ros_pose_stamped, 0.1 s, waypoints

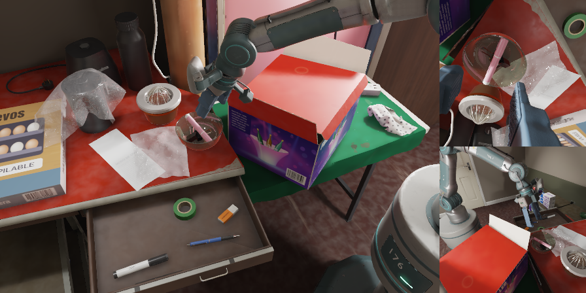R 516 -468 244, 25 -35 -90, 89 46 7, 60. Camera 745 204 850, -26 -64 -72, -92 39 -2
pose: {position: {x: 0.5160, y: -0.4681, z: 0.2445}, orientation: {x: 0.514, y: 0.829, z: -0.085, w: 0.202}}
gripper: {position: 0.0602}

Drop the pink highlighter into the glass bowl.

pose: {position: {x: 0.5179, y: -0.4513, z: 0.2590}, orientation: {x: 0.512, y: 0.831, z: -0.084, w: 0.200}}
